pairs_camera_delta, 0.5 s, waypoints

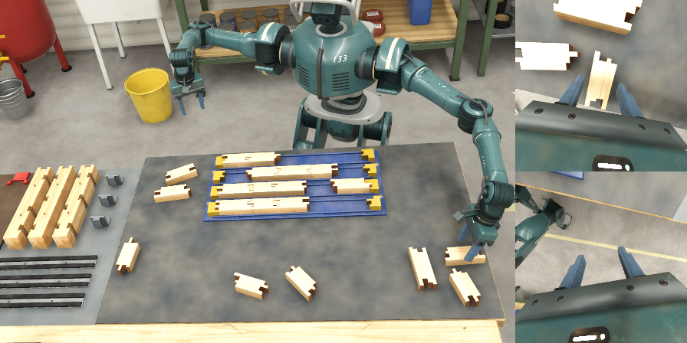R -232 -226 2028, 12 73 68, -93 32 -18, 59. L 572 209 1565, -16 73 67, -1 -68 73, 59. Base. Camera 1332, -12 -72 -68

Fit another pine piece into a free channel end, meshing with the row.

R: position x=-29 y=+119 z=-79 rotation rx=-4.6 ry=-25.3 rz=-23.1 | L: position x=+0 y=+16 z=+14 rotation rx=-0.2 ry=-0.4 rz=-0.4 grip=-40 | base forward=+0 left=+0 turn_left=+0.0
